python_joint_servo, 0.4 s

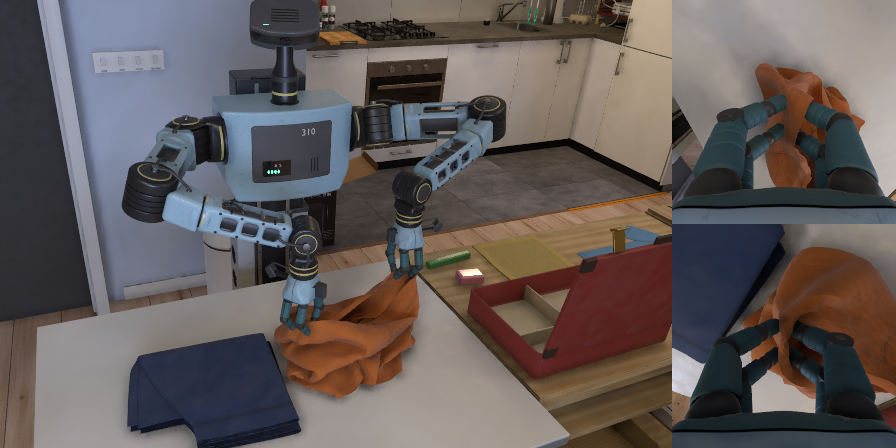R joints 92 29 -108 106 87 -74 -53, 419 -70 874, 0 -1 -100, -64 77 -1, 0, tips 18 -10 128, 19 6 128, -19 7 128, -19 -8 128. L joints 114 62 -126 135 -93 72 70, 342 207 911, 0 0 -100, 100 0 0, 0, tips 19 8 128, 19 -3 127, -19 -5 128, -19 6 128. Torso joints 695. Base. Camera 1398 -405 1677, -82 34 -47, 36 93 4
right.servo_j([1.611, 0.508, -1.885, 1.846, 1.520, -1.285, -0.925])
right.gripper.move(0.000)
right.move_thumb(0.018, -0.010, 0.128)
right.move_index(0.019, 0.006, 0.128)
right.move_middle(-0.019, 0.007, 0.128)
right.move_ring(-0.019, -0.008, 0.128)
left.servo_j([1.985, 1.083, -2.200, 2.355, -1.620, 1.252, 1.223])
left.gripper.move(0.000)
left.move_thumb(0.019, 0.008, 0.128)
left.move_index(0.019, -0.003, 0.127)
left.move_middle(-0.019, -0.005, 0.128)
left.move_ring(-0.019, 0.006, 0.128)
torso.move(0.695)
base.move(0.000, 0.000, 0.000)

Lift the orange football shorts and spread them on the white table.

right.servo_j([1.602, 0.439, -1.945, 1.793, 1.405, -1.299, -0.873])
right.move_thumb(0.018, 0.013, 0.114)
right.move_index(0.019, -0.026, 0.104)
right.move_middle(-0.019, -0.027, 0.103)
right.move_ring(-0.019, 0.025, 0.103)
left.servo_j([1.985, 1.083, -2.200, 2.354, -1.618, 1.253, 1.223])
left.move_thumb(0.018, -0.014, 0.115)
left.move_index(0.019, 0.027, 0.103)
left.move_middle(-0.019, 0.027, 0.103)
left.move_ring(-0.019, -0.026, 0.104)
